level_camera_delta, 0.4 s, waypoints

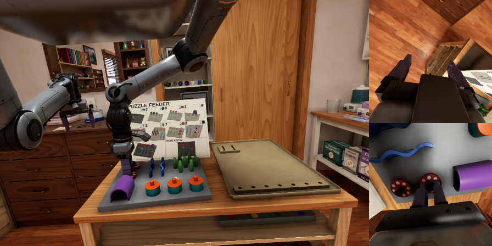R -236 314 610, 0 100 0, 6 0 -100, 19. L -498 167 803, -11 96 28, 93 -1 38, 94. Base. Camera 361, -2 23 97, 100 8 0

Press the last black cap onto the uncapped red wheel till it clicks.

R500500500501500500515 L500500500 B500500500
